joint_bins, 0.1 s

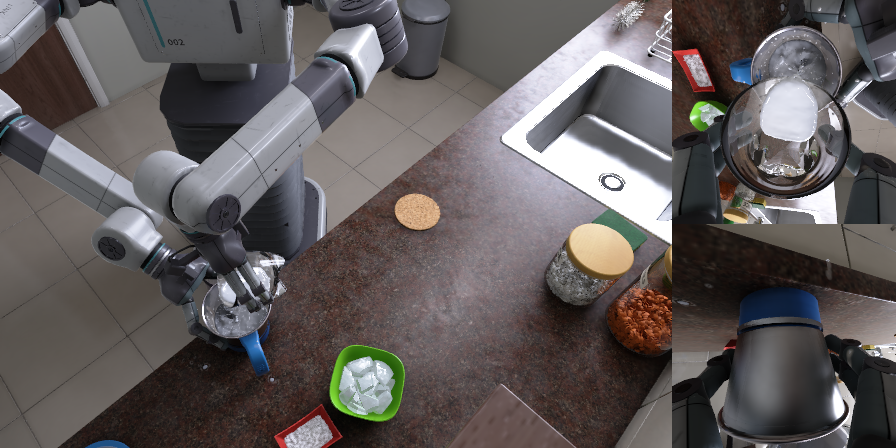R joints 100 20 -120 89 68 -3 -64, 680 116 56, 34 78 -53, -92 40 1, 94, tips 0 -59 145, 12 51 147, -12 54 147. L joints 114 18 -111 58 -82 93 -116, 670 153 161, 3 27 -96, -88 -44 -15, 74, tips 0 47 145, 12 -43 147, -12 -44 147. Torso joints 241. Camera 1037 294 836, -58 -1 -81, -1 100 0

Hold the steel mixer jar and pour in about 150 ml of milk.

128 128 128 128 128 128 128 160 128 128 128 128 128 128 128 128 128 127 137 133 137 130 118 131 119 128 128 128 128 128 128 128 128 128 128
